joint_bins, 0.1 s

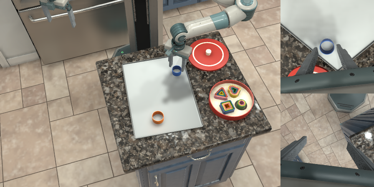R joints 103 50 -84 126 106 -98 77, 469 -229 235, 0 0 -100, 0 100 0, 128. L joints 75 74 -81 128 -97 88 45, 443 387 56, 0 0 -100, -16 -99 0, 59. Torso joints 767. Base. Camera 1483 633 1481, -49 -22 -84, -33 94 -6

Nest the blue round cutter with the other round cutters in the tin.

128 128 128 128 128 128 128 255 126 128 127 127 126 126 128 117 128 128 128 128
